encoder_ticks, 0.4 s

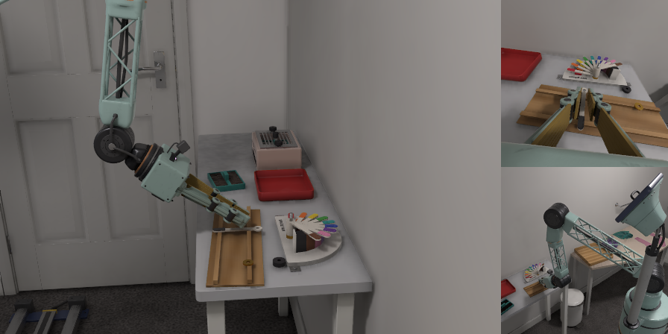R joints -30 61 130 29 -64 6, 778 265 56, 81 -3 -58, -3 -100 0, 17. Torso joints 220. Base. Camera 723 -995 649, 6 93 -35, 100 -8 -2
1706,2743,3524,2374,1321,2121,17,220,0,0,2048

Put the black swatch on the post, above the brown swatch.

1706,2750,3519,2372,1316,2121,17,220,0,0,2048
